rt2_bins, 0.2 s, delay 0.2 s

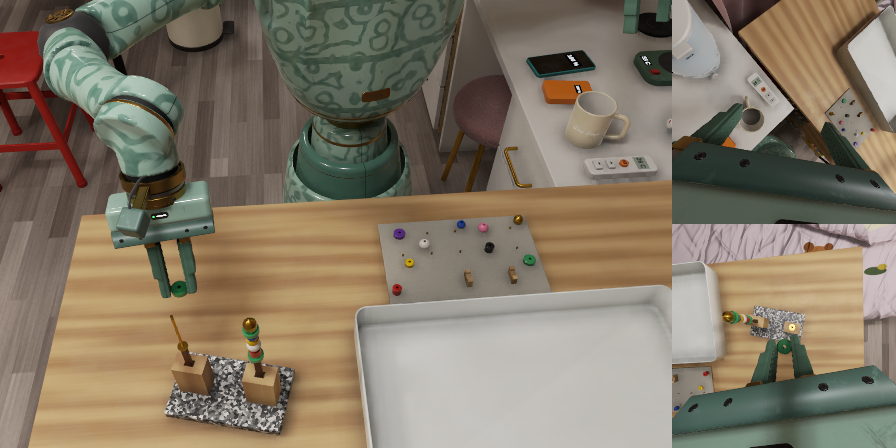R 615 -427 245, 36 -4 -93, -8 -100 2, 20. L 338 412 280, 43 -3 -90, 38 -90 22, 110. Base. Camera 1078 -372 874, -61 19 -77, 30 95 0

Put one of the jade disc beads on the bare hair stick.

0 135 123 127 128 128 128 255 128 128 128 128 128 128 0 128 128 128
